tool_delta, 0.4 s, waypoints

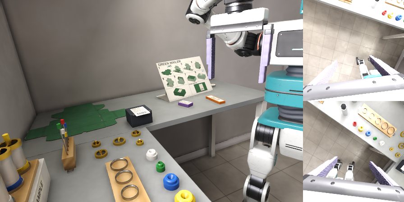R 226 122 524, 0 100 0, -73 0 68, 128. L 537 71 318, 0 100 0, -73 0 68, 128. Base. Camera 441, -3 32 95, 100 9 0

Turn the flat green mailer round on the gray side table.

R501501501500500500500 L502501501500500500500 B536498433
